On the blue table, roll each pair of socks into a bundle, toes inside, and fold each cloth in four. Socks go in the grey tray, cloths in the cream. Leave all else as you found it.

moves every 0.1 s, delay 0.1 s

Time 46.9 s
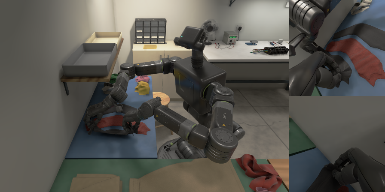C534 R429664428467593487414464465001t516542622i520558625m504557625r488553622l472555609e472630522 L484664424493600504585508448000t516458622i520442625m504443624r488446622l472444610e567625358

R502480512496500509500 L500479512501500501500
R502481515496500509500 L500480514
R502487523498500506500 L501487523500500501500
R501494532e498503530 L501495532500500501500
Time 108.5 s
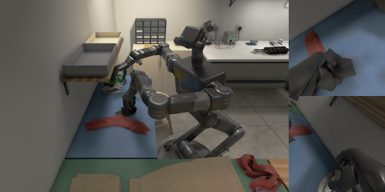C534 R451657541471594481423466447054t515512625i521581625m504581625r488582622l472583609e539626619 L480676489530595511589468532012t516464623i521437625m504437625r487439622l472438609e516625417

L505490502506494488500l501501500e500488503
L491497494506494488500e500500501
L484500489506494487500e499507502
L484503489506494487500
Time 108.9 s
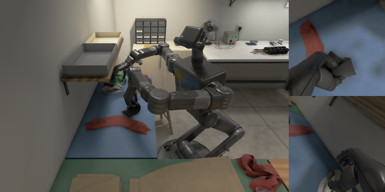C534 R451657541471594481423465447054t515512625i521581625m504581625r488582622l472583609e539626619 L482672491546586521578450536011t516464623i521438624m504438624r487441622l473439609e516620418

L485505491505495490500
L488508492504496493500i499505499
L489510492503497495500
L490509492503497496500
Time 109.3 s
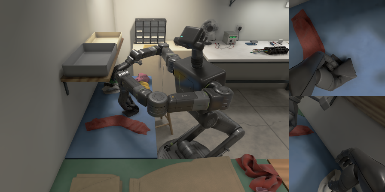C534 R451657541471594481423466446054t515512625i521581625m504581625r488582622l472583609e539626619 L476675487557576532566435537011t516464623i521438624m504438624r487441622l473439609e515625419

L494505495502498497500
hold
hold
L501499499
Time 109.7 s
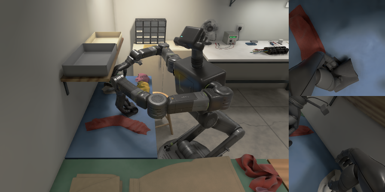C534 R451657541471594481423466446054t515512625i521581625m504581625r488582622l472583609e539626619 L473677485559572535562431537011t516464623i520438625m504438624r487441622l473439609e515628420

hold
hold
L501499496499499501500
L500499492499498501500
L499500490500497501500
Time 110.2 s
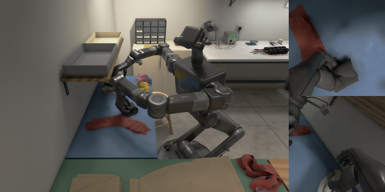C534 R451657541471594481423466447054t515512625i521581625m504581625r488582622l472583609e539626619 L473677485559573535562432538012t516464623i520438625m504438624r487441622l473439609e515628419

L500500490499497502500
L500498494496499506500
L500497497494500510500
L501497499493500512500t501491497
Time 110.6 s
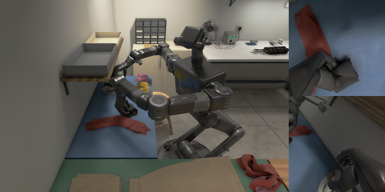C534 R451657541471594481423466446054t515512625i521581625m504581625r488582622l472583609e539626619 L472678481556575536563434541012t516464623i520438625m504438624r487441622l473439609e516627416

L501497499492500512500
L501497500492500512500t501493498i500505499m500502500e500486502
L501497500492500512500t500494499
L500497499492500512500t500497499i500503499m500501500r500500499l500499500
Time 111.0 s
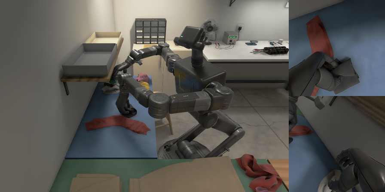C534 R451657541471594481423466446054t515512625i521581625m504581625r488582622l472583609e539626619 L471677481540588526574453548012t516464623i520437625m504437625r487440622l473439609e516622415

L499498498492500512500t500503501i501500500m500499500r500496499l500495500
L499498498492500513500t500509501i500496500m500496500r501492499l500493500e499497504
L499498498492500513500t500507501i500498500m500498500r501494500e499503504
L499498498492500513500t500510501i500493500m501494500r500493500l500492500
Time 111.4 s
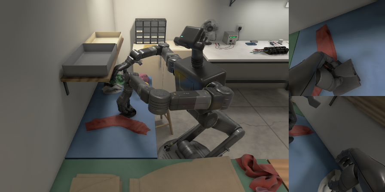C534 R451657541471594481423466447054t515512625i521581625m504581625r488582622l472583609e539626619 L470677480523596514581473553017t515468624i521436625m504436625r487437621l473435609e516619415

L499498498492500512500t500506500i500498500m500498500r500498500l500497500e498502506
L498499498493500510500t500508500i500496500m500496500r500496500l500495500e498506505
L497500497495500509500i500499500r500498500l500498500
L496499496495500508500t500506500i500497500m500497500r500497500l500497500e499505503
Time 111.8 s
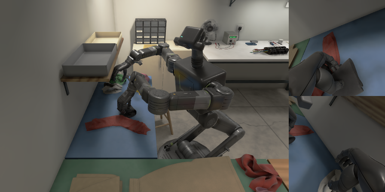C534 R451658541472594481423466446054t515512625i521581625m504581625r488582622l472583609e539626619 L468677479507600504584492554030t515476624i521431625m504431625r487431621l473429609e516620417

L496500495495500507500t500504500i500497500m500497500r500497500l500497500e499508504
L495501496495500507500i500498500e499508504
L495499496496500507500t500503500i500496500m500496500r500496500l500496500e499505503
L497494497498502504500t500501500i500497500e500501499
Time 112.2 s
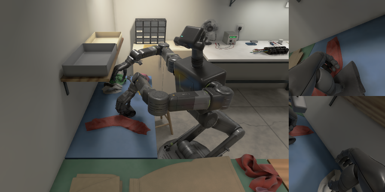C534 R451657541471594481423466447054t515512625i521581625m504581625r488582622l472583609e539626619 L465676477494600496584507554041t515484624i521428625m504428625r488427621l473425609e516622417

L497487497500504500500t500502500i500496500m500496500r500496500l500496500
L497483498501506498500t501502500i500497500m500497500r500497500l500497500
L498482499501506498500i500497500m500497500r500497500l500497500
L505486504501506499500t501500500
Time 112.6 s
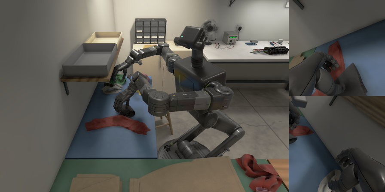C534 R451657541471594481423466447054t515512625i521581625m504581625r488582622l472583609e539626619 L463672476492600495586509550048t515486624i521424625m504423625r488423621l473421610e516621416

L512490509501506499500t500499500i500498500m500498500r500498500l500498500
L515492510501506499500
L515492510501506499500t499500500i500498500m500498500r500498500l500498500
L514492510500505498500t500501500
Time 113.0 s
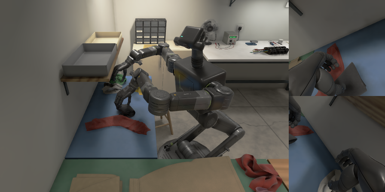C534 R451657541471594481423466446054t515512625i521581625m504581625r488582622l472583609e539626619 L467668479494600497591507542050t515486624i521421625m504421625r487421621l473419610e517619415

L513493510500505498500
L509495507
hold
hold
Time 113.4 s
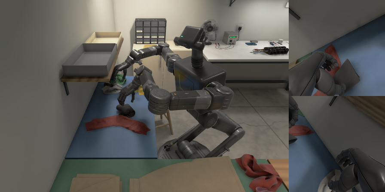C534 R451657541471594481423466447054t515512625i521581625m504581625r488582622l472583609e539626619 L471665483496600498593505535052t515487624i521420625m504420625r487420621l473417610e516618415

hold
L501499499
hold
Rt500498500i500502500m500502500r500502500l500502500 L502499499500501500500t500499500m500501500e501496498
R503500492501499498500r500503500l500503500 L505499491500505500500
R506501484502499497500r500502500l500502500 L510498480501510500500i500501500r500501500
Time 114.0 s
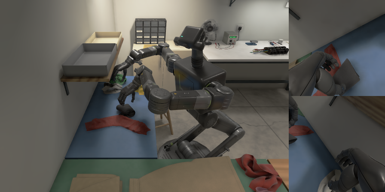C534 R451657541472594481423466446056t515511625i521582626m504582625r487582622l472585609e539626619 L472665483496600498594505534052t515487624i521420625m504420625r487420621l473417610e517618415

R507502478503500496500t500497500i500503500m500504500r500504500 L512498473501513500500l500501500
R508502477503500496500t500498500i500502500m500502500r500501500l500501500 L513497473500513500500t500499500m500501500l500500499
R508502479503499496500t500495500i500505500m500505500r500505500l500504500 L513497474500513499500i500501500l500501500
R507502480503499495500t500498500i500502500m500502500r500502500l500502500 L514498475500513499500t500499500i500501500r500501500
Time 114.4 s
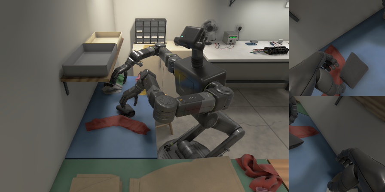C534 R454659532478596485421473444061t515509625i521585626m504585625r487586622l472587609e531625617 L477665472496600499599505516050t515486624i521421625m504421625r487420621l473418609e522618401

R507502479503500495500t500495500i500505500m500505500r500505500l501503499 L513498475500513500500l500501500e521499465
R508502478503500496500t500498500i500502500m500502500r500502500l500502499 L513498474500513500500t500499500i500501500m500501500r500501500
R508502479503499496500t501494500i500506500m500506500r500506500l500504499 L513497474500513499500t500496500i500502500l500501500
R507502479503499496500t501498500i500502500m500502500r500502500l500501500 L513498475500513499500t500499500i500501500m500501500r500501500l500501500
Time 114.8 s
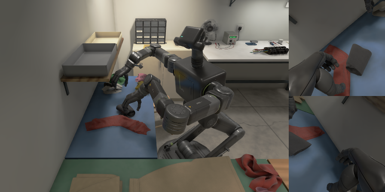C534 R457660525484598488420480443069t514505625i521589626m504589625r487590622l473590608e521626614 L481664462496600500600504499049t515485624i521422625m504421625r488421621l473419609e531618385

R508503475503499496500t500495500i500505500m500505500r500505500l500503499 L513500477500513500500
R508504469503500497500t500497500i500502500m500502500r500502500l500503499 L513503481500511499500t499500500i500501500m500501500r500501500l500501500
R509504466502500498500t500495500i500505500m500505500r500505500l500506498 L513505483500510499500r500501500
R509504466502500498500i500502500m500502500r500502500l500503499 L513505483500510500500t500499500m500501500r500501500l500501500
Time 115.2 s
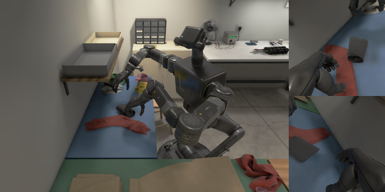C534 R460662514489599493420487442079t515500625i521594626m504594625r487594622l472594607e508626607 L487665453497600500598503480046t515484624i521423625m504422625r488422622l473420609e542621373

R509504467502500497500t500496500i500504500m500504500r500504500l500503498e467498473 L514504483500511500500t500499500r500501500
R509504467502500497500e468497470 L514504483500511499500t500499500i500501500m500501500r500501500l500501500
R509504467502499497500t500497500i500504500m500504500r500504500l500504498e470497468 L514505483500510500500t500496500i500502500m500501500r500501500l500501500
R509505466502499497500i500502500 L513506483500510500500t500499500i500501500m500501500
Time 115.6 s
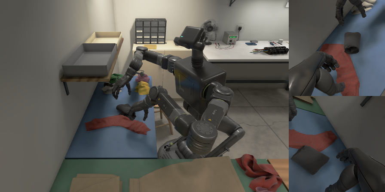C534 R464665498494600496419493441088t515495625i521599626m504598625r487599622l472598605e494626595 L493667445498600501593502463044t515483624i521424625m504424625r488423622l472421609e552623366

R508504466502500498500t500497500i500503500m500504500r500503500l500503499 L513505483500511500500m500501500r500501500l500501500
R509505467502500498500 L513505483500511499500
R506503478r500502500 L510502489500507499500
R503500492 L504500496500502500500
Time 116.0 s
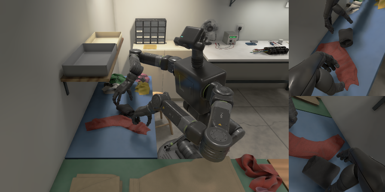C534 R467667484498600499420498440095t515492624i521602625m504602625r487602622l472602604e482626580 L498670437498600501586502449042t515482624i521425625m504425625r488424622l472422609e563626360

R501499500500500500500
hold
hold
hold
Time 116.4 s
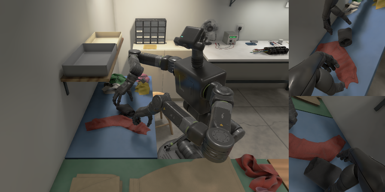C534 R467667483498600499420498441095t515492624i521602625m504602625r487603622l472602604e481626577 L498670437498600501586502449042t515482624i521425625m504425625r488424622l472422609e565626359

hold
R500499501
hold
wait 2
R501505499i500499500m500499500r500499500
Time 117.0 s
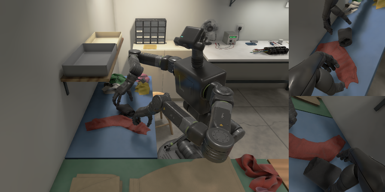C534 R467667483498600499420498441095t515492624i521602625m504602625r487603622l472602604e481626578 L498670437498600501586502449042t515482624i521425625m504425625r488424622l472422609e565626359

R502512499t500501500l500499501
R502516498 L501499500
R502516498r500499500
R502515498i500499500m500499500
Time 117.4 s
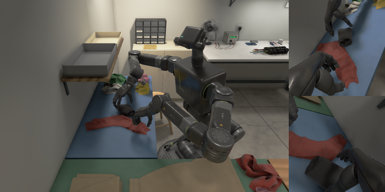C534 R467672483498600499420498441094t515493624i521601625m504602625r487602622l472601604e481628577 L498670437498600501586502449042t515482624i521425625m504425625r488424622l472422609e565626359

R503515498t500501500m501500500r500499500
R502515498m500499500
R502514499m500499500
R501508499
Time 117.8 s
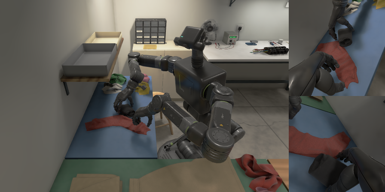C534 R468679482498600499420498441092t515494624i521600625m504601625r487601622l472601604e480631576 L498670437498600501586502449042t515482624i521425625m504425625r488424622l472422609e565626359

hold
hold
Rt500502500i500498500m500497500r500498500
Rt500504501m500499500r500494500l500496502
Rt500509502i500496501m500498500l500495502
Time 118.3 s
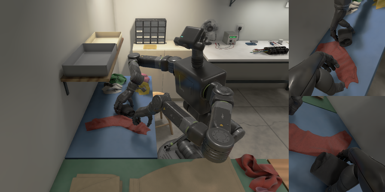C534 R468681481498600499420498441089t515495624i521599626m504599625r487600622l472601604e480633576 L498670437498600501586502449042t515482624i521425625m504425625r488424622l472422609e565626359

Rt500513501i500494501m500497500r500495500l500495502
Rt500511501
hold
Rt500505500i500497500m500497500r500497500l500498501
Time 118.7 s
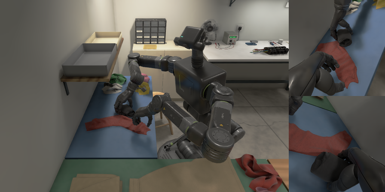C534 R468681481498600499420498441072t515508626i521593627m504596625r487594622l472595607e480633576 L498670437498600501586502449042t515482624i521425625m504425625r488424622l472422609e565626359

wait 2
Rt500503499i500497500m500497500r500498500l501498501
Rt500503499r500498500l501498501
Rt500504499i500497500m500497500r500497500l500497501
Rt500506499i500495499m500495500r500494500l500494501
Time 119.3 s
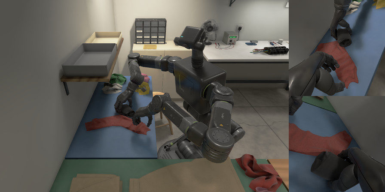C534 R468681481498600499420498441062t515513625i521589626m504592625r487590622l473592608e480633576 L498670437498600501586502449042t515482624i521425625m504425625r488424622l472422609e565626359

Rt500506499i500494499m500494500r500494500l500494501
Rt500506499i500493499m500494500r500493500l500494500
Rt500507499i500493499m500493499r500493500l500494500
Rt501507499i500493499m500493499r500493500l500494500
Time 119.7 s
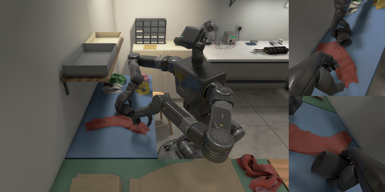C534 R468681481498600499420498441050t515519624i521582625m504585625r487583622l473584609e480633576 L498670437498600501586502449042t515482624i521425625m504425625r488424622l472422609e565626359

Rt501507499i500494500m500494500r500494500l500494500
Rt500506499i500494500m500495500r500494500l500495500
Rt500506499i500495500m500495500r500495500l500495500
Rt500506500i500495500m500495500r500495500l500496500
